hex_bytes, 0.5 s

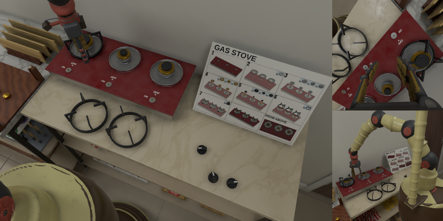R -347 755 711, 0 100 1, -37 -1 93, 61. Base. Camera 1790, -1 87 50, 100 1 0

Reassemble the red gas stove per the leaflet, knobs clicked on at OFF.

95826D969800800800898800800800
